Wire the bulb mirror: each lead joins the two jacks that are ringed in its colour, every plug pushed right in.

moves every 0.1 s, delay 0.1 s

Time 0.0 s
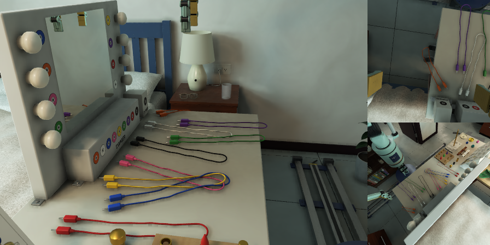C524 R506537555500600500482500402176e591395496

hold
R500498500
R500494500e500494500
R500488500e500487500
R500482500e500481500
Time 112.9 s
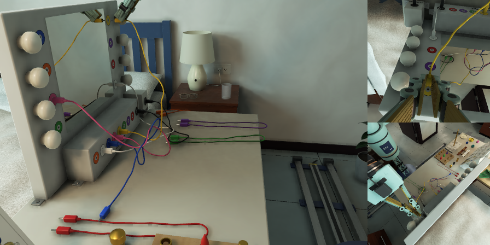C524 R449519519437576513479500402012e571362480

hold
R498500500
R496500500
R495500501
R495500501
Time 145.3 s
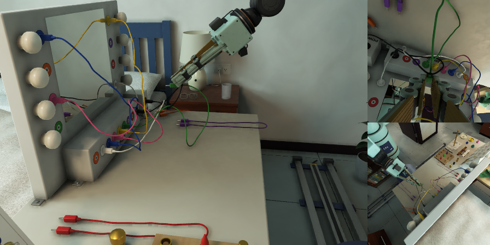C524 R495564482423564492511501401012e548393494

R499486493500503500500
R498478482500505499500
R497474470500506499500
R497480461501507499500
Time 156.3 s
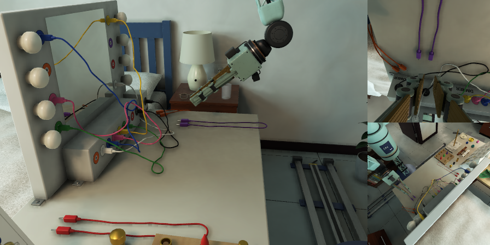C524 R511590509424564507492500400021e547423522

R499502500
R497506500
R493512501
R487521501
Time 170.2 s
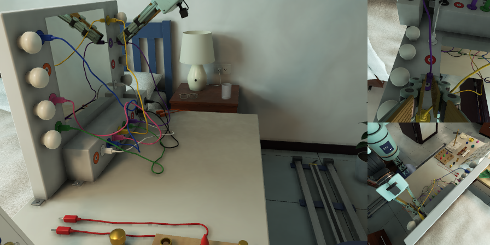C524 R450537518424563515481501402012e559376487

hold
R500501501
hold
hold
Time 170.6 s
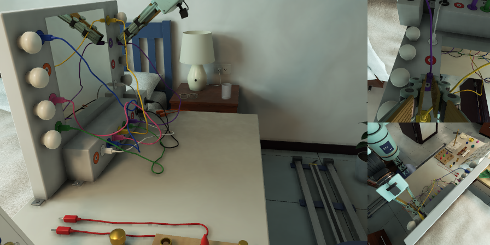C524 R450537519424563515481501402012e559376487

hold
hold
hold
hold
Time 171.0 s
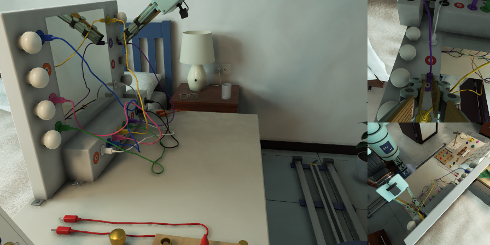C524 R450537519424563515481501402012e559376487

hold
hold
hold
hold
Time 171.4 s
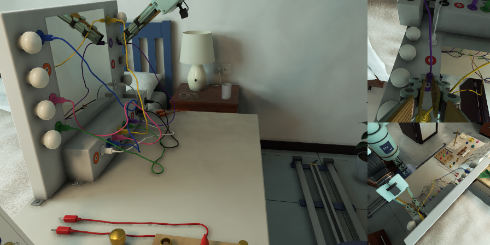C524 R450537519424563515481501402012e559376487

hold
hold
hold
R498500500
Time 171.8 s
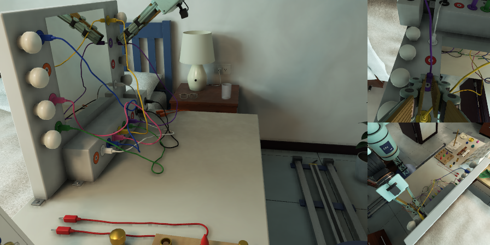C524 R450537519424563515481501402012e559376487

R496500500
R495500501
R495499501
R495499501
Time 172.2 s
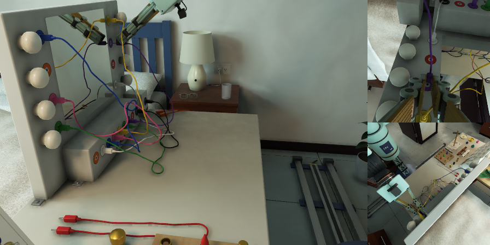C524 R448537519424563515481501402012e558377487

R495500501
R495500501
R495500501
R495499501
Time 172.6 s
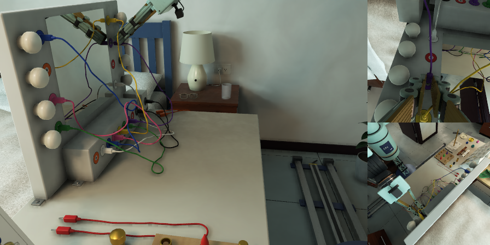C524 R446537519424564515481501402012e558377487

R494500501
R493499502
R492499502
R492500502
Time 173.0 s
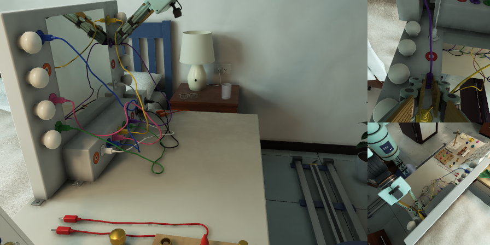C524 R445537520425564515481501402012e558377487

R491500502
R489500502
R488500502
R488500502
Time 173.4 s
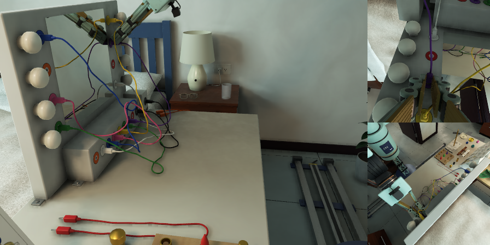C524 R443537520425565515481501402012e557378487

R491500502
hold
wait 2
R496500501
R500500500500500502510
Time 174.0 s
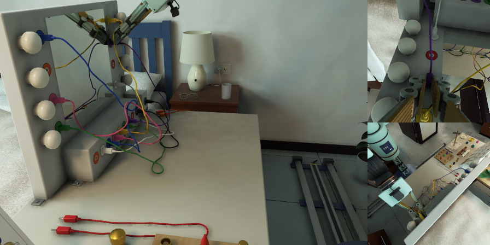C524 R443537520425565515481501402012e557378487

R500500500500500502509
R500500499
hold
R502500500
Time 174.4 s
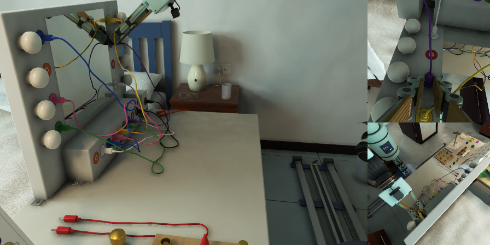C524 R443537519424563515481500402021e557378487

R506497500
R512493498
R522488496
R531487494
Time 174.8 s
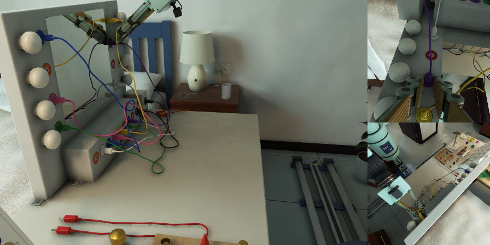C524 R447535519424563515481500402021e560374486

R539495493500497499500
R543506493500494499500
R545518495500491500500
R544526498499488500500
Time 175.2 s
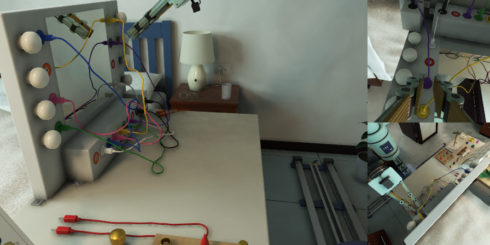C524 R465534516423563512486502401021e566370491

R538535504499484499500
R532541512499482499500
R522543521498482499500
R515545526498482499500
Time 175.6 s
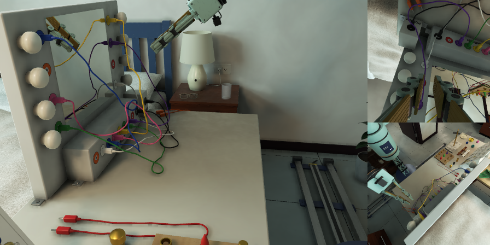C524 R480549519423564495508502400021e567383512

R512546529499482499500
R511546530499483499500
R511545529499485499500
R509546527500487500500
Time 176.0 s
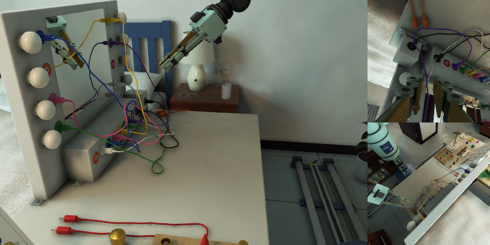C524 R485569532428564475533501406021e569403536

R507545523500490500500
R505540518500492500500
R502529512501495500500
R501518507
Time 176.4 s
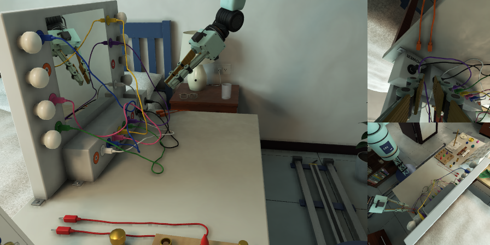C524 R488587541432563462548500412021e569422548

R500508503
R500502500501500499500
R500500499501500499500
hold
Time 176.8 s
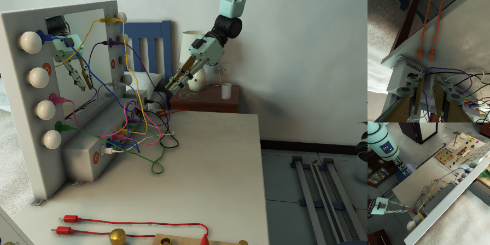C524 R488591542433564462549500413021e568423549

hold
hold
hold
hold
R500499500
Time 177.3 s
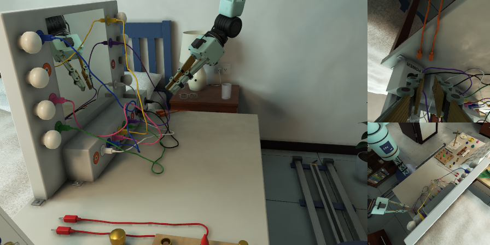C524 R488590542433564463549500413021e568423548

hold
hold
hold
R501506502
R503513503
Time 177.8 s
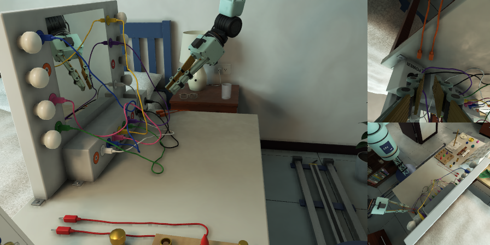C524 R488590542433564463549501413021e568423549

R506524504
R507532504
R502534501
R495531497
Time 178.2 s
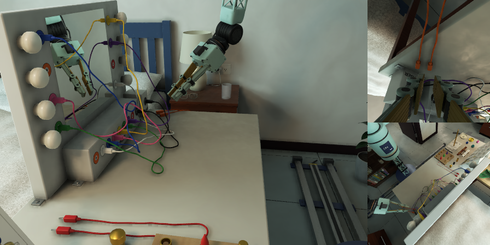C524 R490602543433564462549500413021e567435553

R488523493
R484516491
R485509491
R487504493
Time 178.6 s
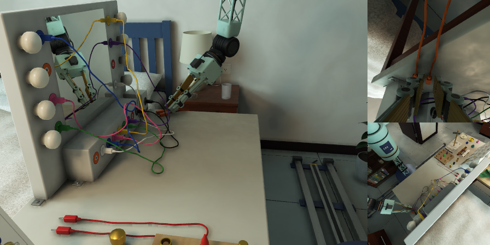C524 R485611540433564462550500413021e562443551

R490501495
R492500495
R496500497
R498500499
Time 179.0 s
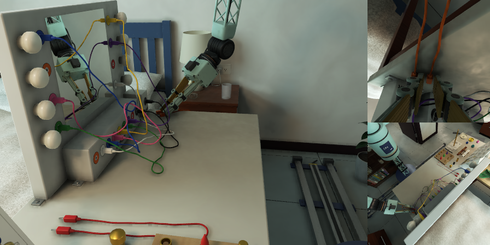C524 R481612538433564463549500413021e559443548

hold
hold
R500500500500500500479
hold
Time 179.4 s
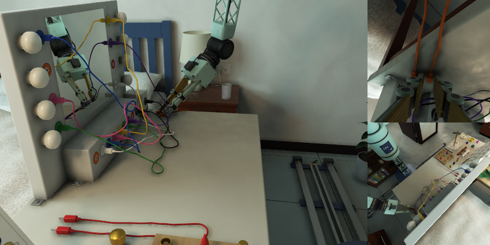C524 R480612538433564463549500413021e559443548

hold
hold
hold
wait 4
R507500500500502500500
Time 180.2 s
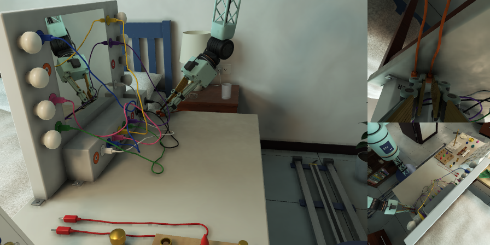C524 R480612538433564463549500413012e559443548

R515499500500503500500
R525497500500506500500
R531496500500508500500
R532490497500508500500
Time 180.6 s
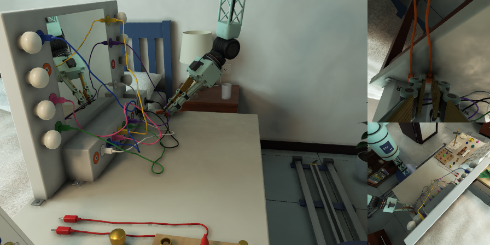C524 R488611538430564468542501409012e563440550

R530483491500507500500
R529472484499510499500
R529463479499514499500
R527460473499515500500
